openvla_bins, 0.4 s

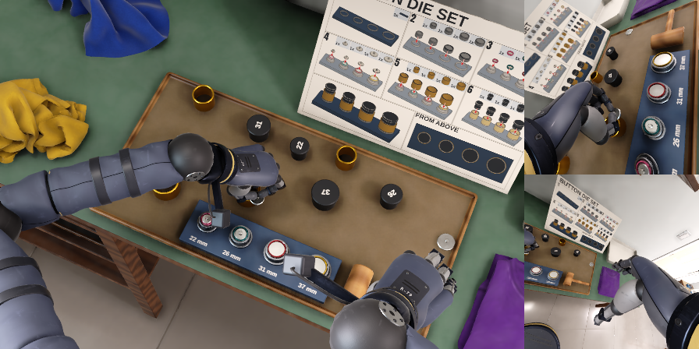R 158 153 944, 0 41 91, 65 -69 31, 96, tips 15 -12 123, 21 106 124, 4 106 125, -13 107 122, -28 104 102. L -7 37 1362, 0 40 91, -95 28 -12, 0, tips 18 -36 106, 19 -52 108, 7 -44 65, -10 -41 58, -21 -41 52. Camera 1321, 0 -41 -91

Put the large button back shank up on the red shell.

128 128 128 128 128 128 255 128 128 128 128 128 128 128 128 128 128 128 128 128 128 128 149 182 108 126 126 125 0 128 128 128 128 128 128 128 128 128 128 128 128 128 128 128
